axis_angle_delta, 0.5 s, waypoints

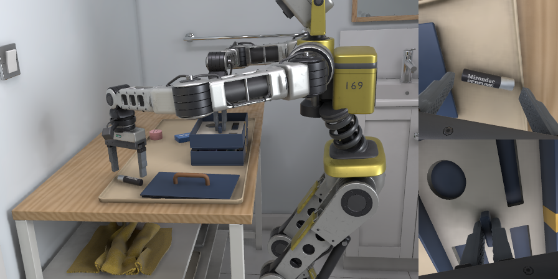R 335 -35 92, 0 0 -100, -99 -11 0, 11. L 535 250 47, -1 0 -100, 95 -30 0, 92. Base. Camera -18 1411 534, 25 -92 -31, -97 -25 -5

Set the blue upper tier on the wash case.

right position: 0.0 0.0 -1.0; rotation: -0.53 -0.25 0.81 0.1; gripper: 0.0
left position: 0.0 0.0 -1.9; rotation: 0.35 -0.94 0.00 0.5
base: 0.0 0.0 0.0
